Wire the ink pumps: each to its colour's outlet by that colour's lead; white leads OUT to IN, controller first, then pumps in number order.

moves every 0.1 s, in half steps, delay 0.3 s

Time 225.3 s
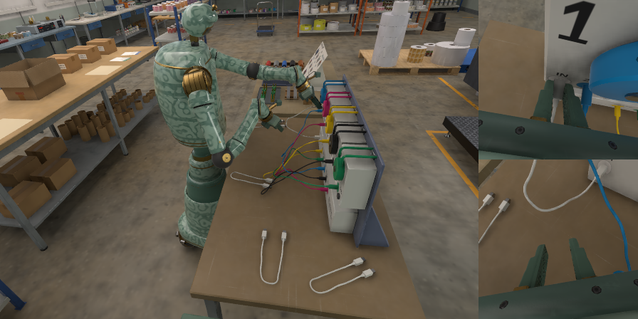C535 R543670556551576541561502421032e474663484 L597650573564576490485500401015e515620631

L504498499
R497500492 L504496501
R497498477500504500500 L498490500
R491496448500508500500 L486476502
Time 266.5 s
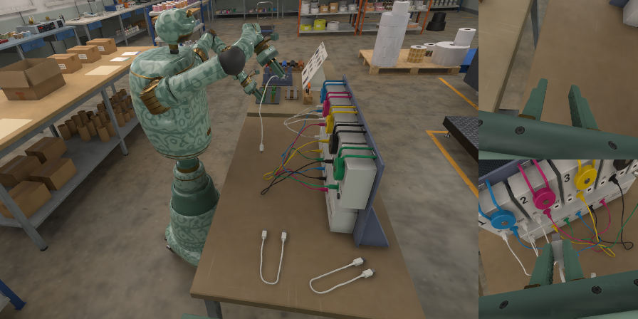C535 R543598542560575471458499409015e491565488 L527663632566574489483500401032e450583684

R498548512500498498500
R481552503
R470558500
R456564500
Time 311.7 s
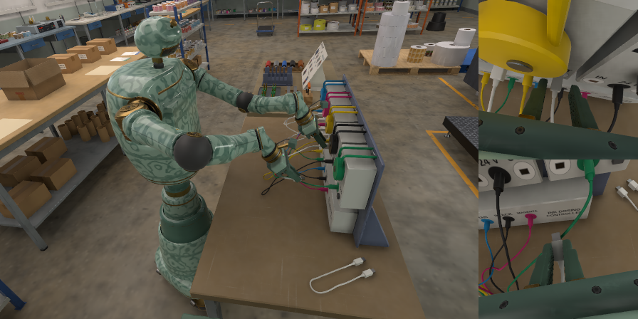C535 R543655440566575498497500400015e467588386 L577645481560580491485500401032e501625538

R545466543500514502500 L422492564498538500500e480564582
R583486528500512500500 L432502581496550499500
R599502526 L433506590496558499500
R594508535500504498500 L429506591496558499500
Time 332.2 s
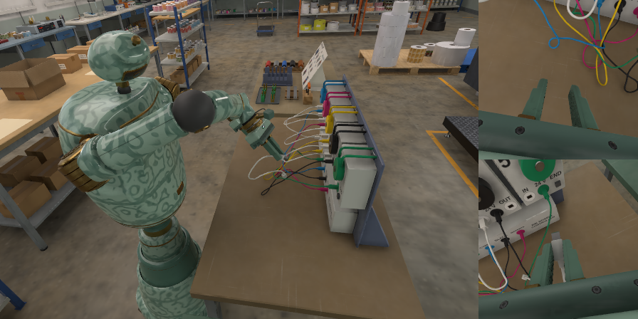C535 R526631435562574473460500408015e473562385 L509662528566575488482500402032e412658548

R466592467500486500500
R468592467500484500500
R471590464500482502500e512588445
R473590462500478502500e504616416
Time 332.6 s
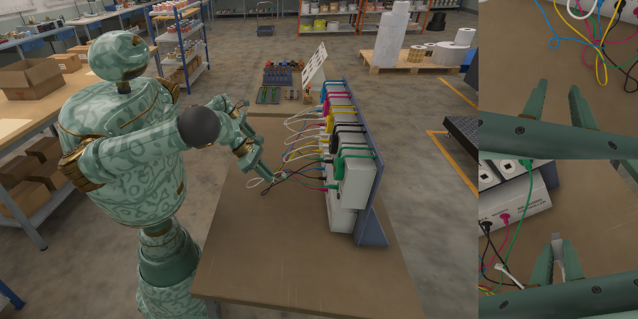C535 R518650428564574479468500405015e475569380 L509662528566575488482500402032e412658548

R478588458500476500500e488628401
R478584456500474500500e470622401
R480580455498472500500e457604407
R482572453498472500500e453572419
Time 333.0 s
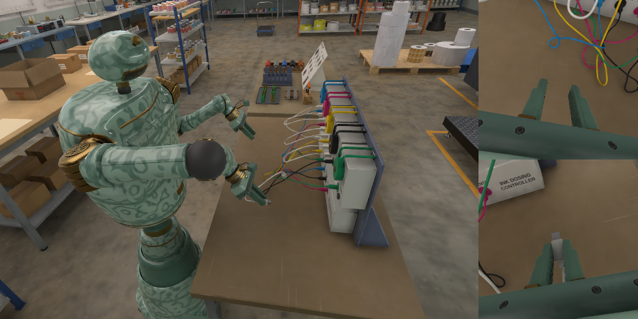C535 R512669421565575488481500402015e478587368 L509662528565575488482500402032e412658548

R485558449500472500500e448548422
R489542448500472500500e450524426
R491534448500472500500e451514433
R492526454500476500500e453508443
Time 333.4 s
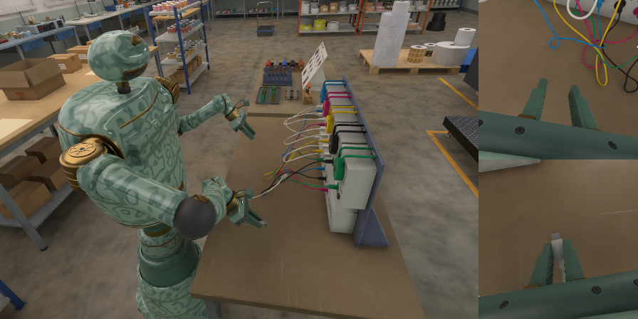C535 R509686412567575500500500400015e470608349 L509662528566575488482500402032e412658548

R494516469500484500500e463510460
R498508484500492500500e477508477
R499502494500496500500
hold
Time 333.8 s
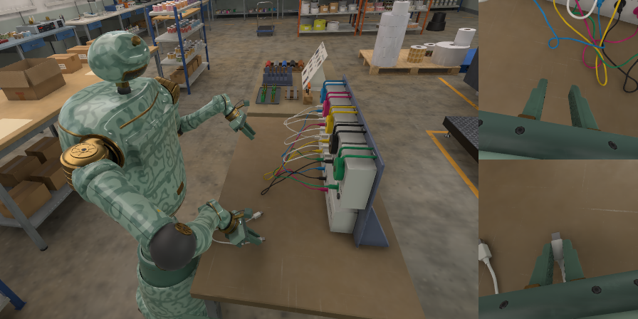C535 R507694402566574513519500402015e460613335 L509662528566575488482500402032e412658548

hold
hold
hold
hold
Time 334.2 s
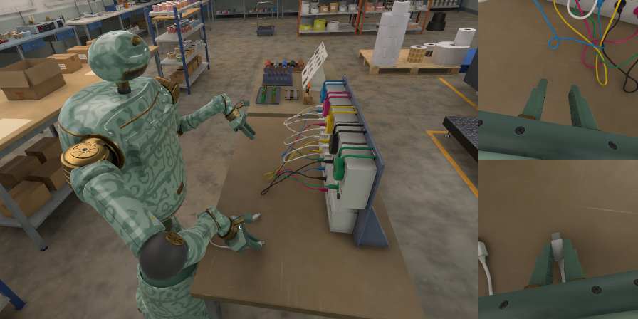C535 R507695399565574516524500403015e457614332 L509662528566575488482500402032e412658548

R500500498
hold
hold
R500500500
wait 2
R500494500 L501496492500502502500
R499488496 L505492478501504506500
R495484479 L513480449502510514500
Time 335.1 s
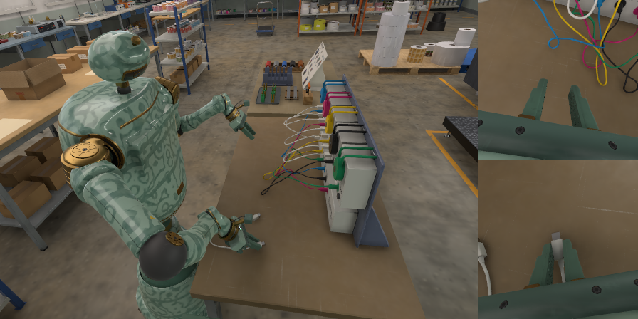C535 R507695399565574515523500403015e457614332 L509662528566575488482500402032e412658548

R492486458e465492465 L519470422505514523500
R491498436e446498452 L523464408508516527500
R489514424e442498451 L522464402508514527500
R489516436e454496465 L514470397507508523500
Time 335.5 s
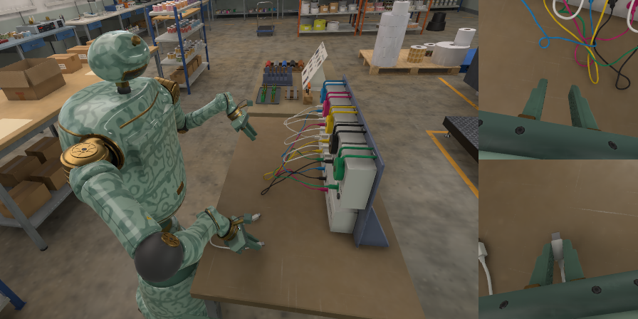C535 R506693396565574515523500403015e455612330 L511660520559579486477499403032e419656552

R491510460e473496480 L507478396506498517500
R494504483 L491502404502482502500
L474530415499464490500
L457554435497452479500e496560439
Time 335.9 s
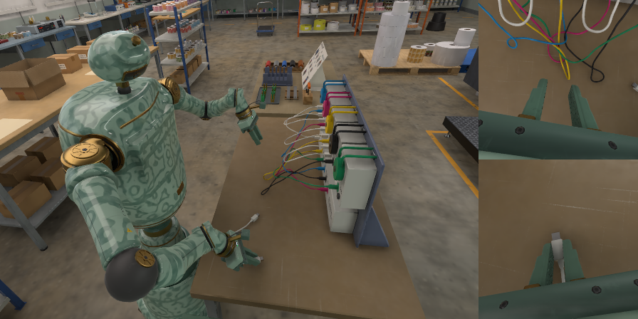C535 R505694383565574516523500403015e445611321 L515654500543589487471500404032e451642558

R500498502 L448568452498446471500e461580434
L445578458500446470500e442590423
L448578452504450474500
L461570434503458480500e435580386
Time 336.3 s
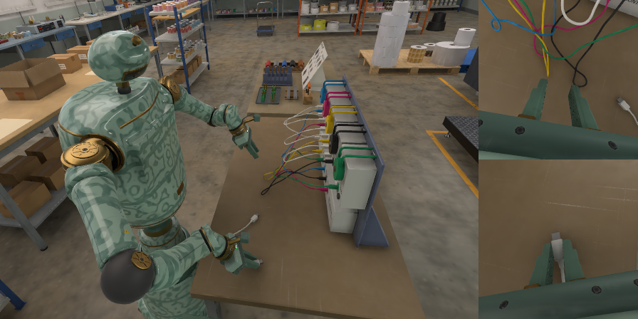C535 R504695382565574515523500403015e443611320 L509662484552585500499501400032e462646547

L477554416504468486500e439564370
L494536398503478492500e451546358
L510518388501486496500e468524356
L518508383500492498500e489504363
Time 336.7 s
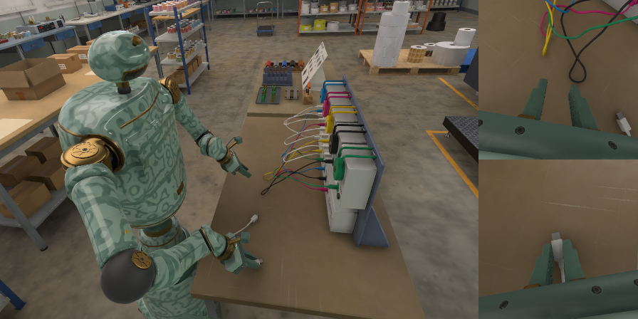C535 R504695382565574515523500403015e444611320 L501678473562576521532500405032e449664527

L524504384500494500500e513486381
L525510394498496500500e529478405
L522520412498498500500e537474435
L516538444
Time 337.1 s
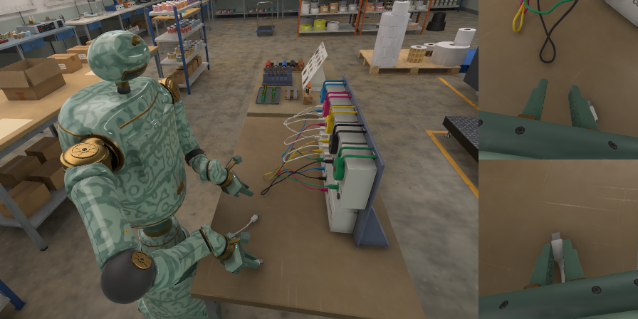C535 R504695382565574515523500403015e444611320 L503682450561574529543501409032e442670497

L510552473498500500500
L505548493
L502530500
hold
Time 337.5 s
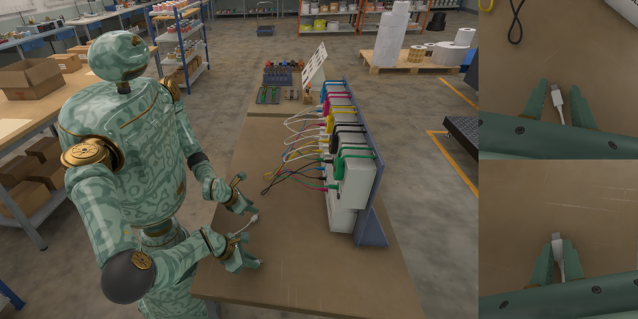C535 R504695382565574515523500403015e444611320 L506688434560574531545501411032e448665482

hold
hold
L502504502500500502508
L500508500500502502500
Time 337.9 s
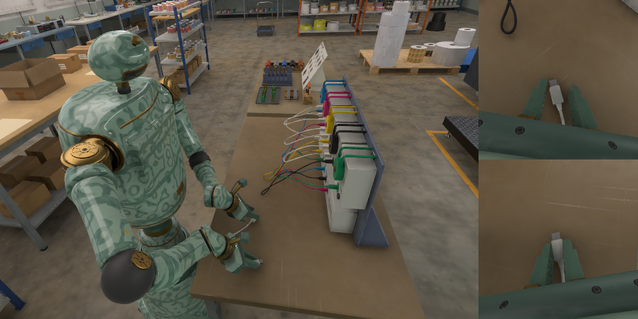C535 R504695382565574515523500403015e444611320 L507693433560574530545500411032e449665483

L500514500500504500500
L498518500500504500500
L498522500500504502500
L498520498
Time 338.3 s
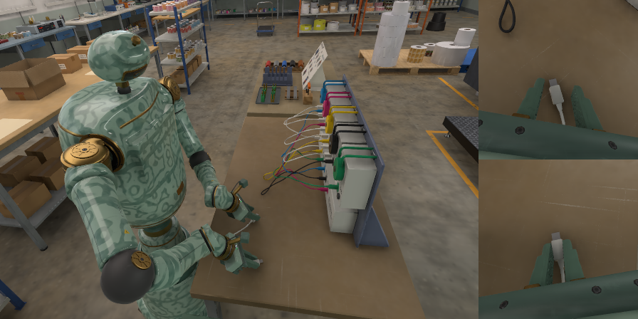C535 R504695382565574515523500403015e444611320 L507695433560575529544500410040e449665483

L500514500
L500508500
hold
hold
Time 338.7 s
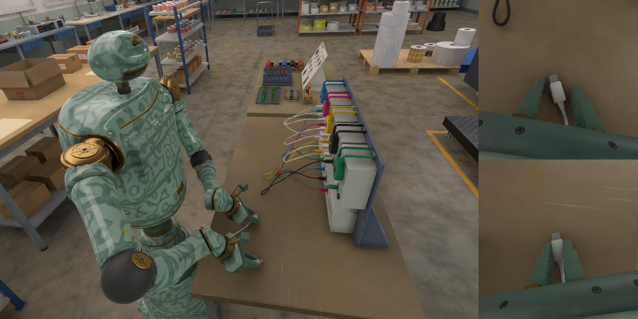C535 R504695382565574515523500403015e444611320 L507699433560575528542501409040e450665485

L498500500500502500460
hold
hold
hold
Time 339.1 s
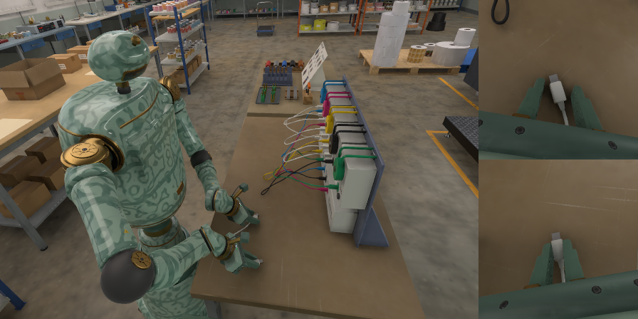C535 R504695382565574515523500403015e444611320 L507699433560575528542500409040e450665485

hold
hold
R500494500 L500492502
R500490500 L500480502
R500480502 L502456500e499498494
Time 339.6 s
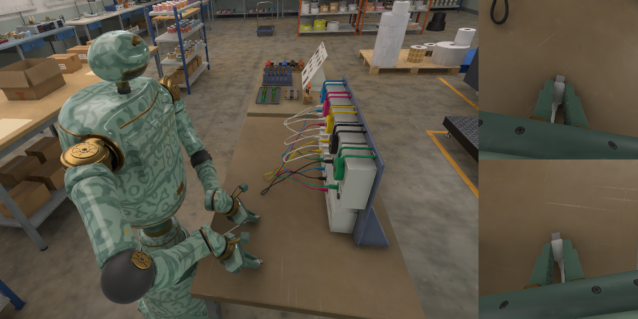C535 R504695382565574515523500403015e444611320 L506699433560575527541500409015e450665485

R500470502 L506432501e500496488
R504460503500502500500 L516408504500504500500
R508456503 L527396508500508500500
R519452507500504500500 L541386512500512500500
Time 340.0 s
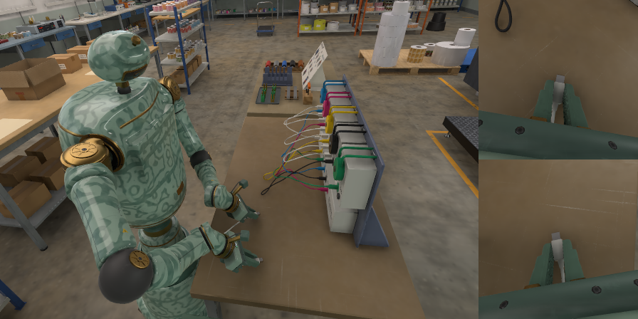C535 R504692382565574516524500403015e443610320 L507693433560575527541500409015e450665485

R531452512500506500500e523468509 L548382515500514500500e532478476
R546454521500508500500e539466522 L556382516500518500500e544472478
R559456526500510500500 L562382519500520498500e550466477
R565456529500510500500 L568388522500520498500e557460482
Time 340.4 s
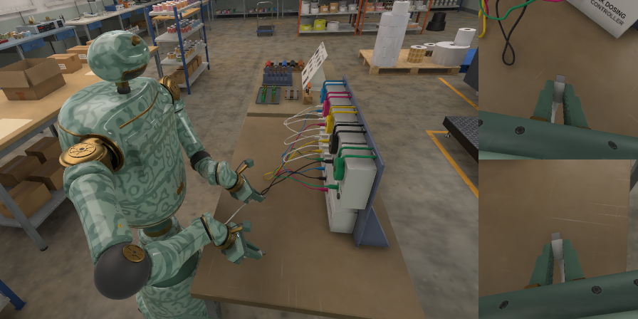C535 R507683383565574514521500402015e444605319 L513671435562576523535500406015e451664481

R567456530500510500500 L576400523500524500500e567454497
R569456530500512500500 L587424526500528500500e582450534
R570458532500512502500 L599452532500532500500e592448576
R570458532500512500500 L604492535500534500500
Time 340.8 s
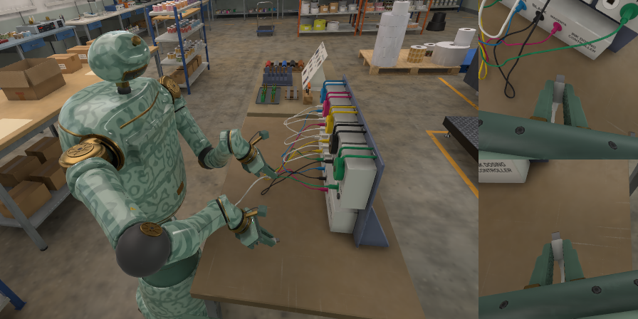C535 R519674388566575510515500401015e453598325 L526647439565575513521500402015e461657476

R568458532500512500500 L606524533498532500500
R565458529500510500500 L600542524498526500500
R557462526500510500500 L591546513498520500500
R550466521500508500500 L583542502
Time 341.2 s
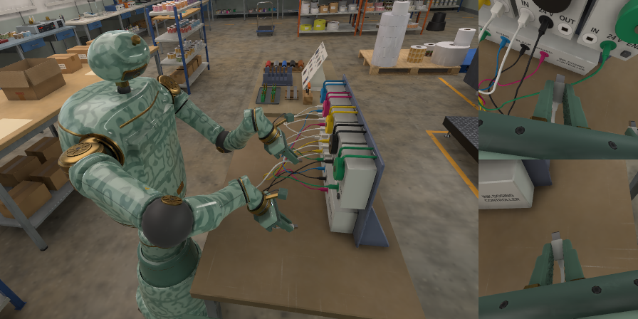C535 R533666395566575504506500400015e463592335 L547640445566575499498501400015e479646489

R540474516500508500500 L569534496500504498500
R529482512 L547522495
R515488506 L527514496
R506492503
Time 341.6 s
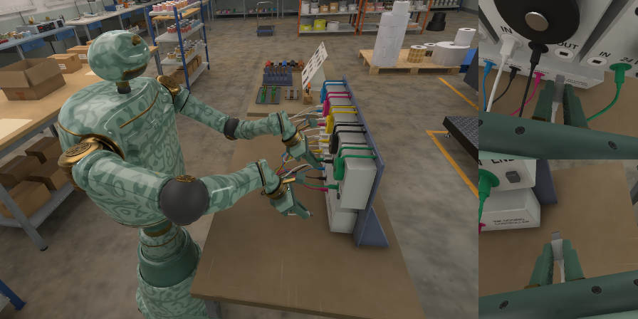C535 R545658400565576500499500400015e469589345 L566648447565575491486500401015e487638501

L502502500
R498500500500502500500
hold
R498500502500500500500
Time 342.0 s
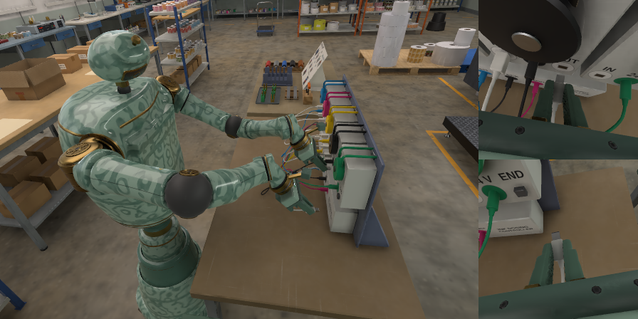C535 R548656402565576499498500400015e471588349 L571650446565575491486500401015e488635500

hold
L498500500
hold
L496500499
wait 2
R498498500
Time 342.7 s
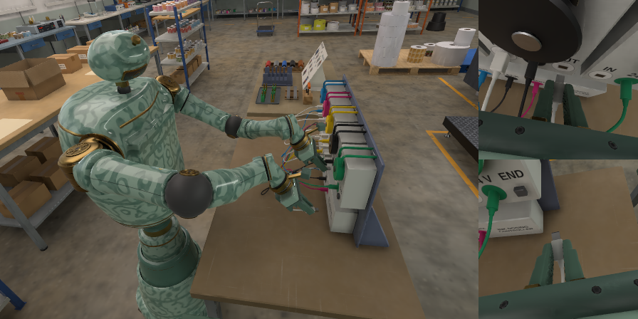C535 R548656402565576499497500400015e471588349 L571650446565575491486500401015e488635500

hold
L502498500
L504494499
L508494497
L510496497
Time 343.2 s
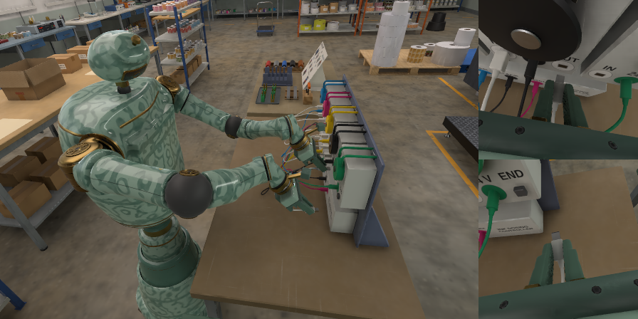C535 R548656402565576499497500400015e471588349 L571650446565575491486500401015e488635500

L510498499
L508498499
L508498499
L510498499
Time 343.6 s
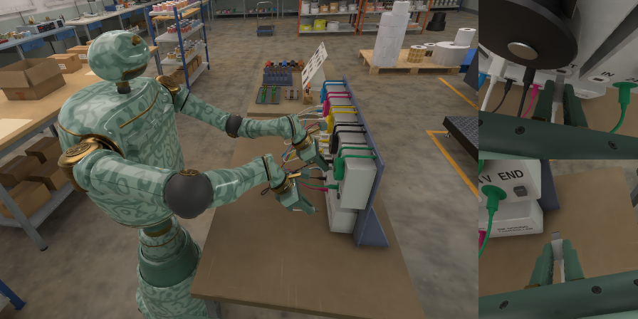C535 R548656402565576498497500400015e471588349 L573650446565575491486500401015e489634499

L510498499
L510496497
L512496498
L514496498
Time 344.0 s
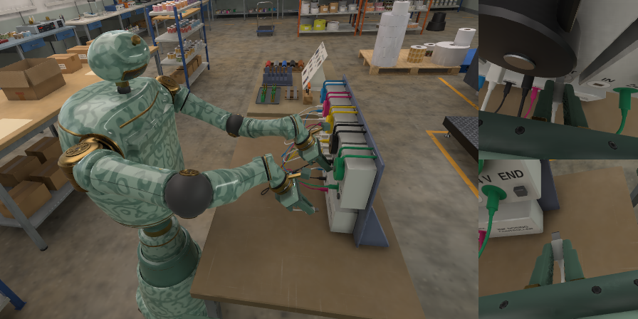C535 R548656402565576498497500400015e471588349 L575650445565575491486500401015e490632498

L514496498
L518496499
L523496497
L527498498
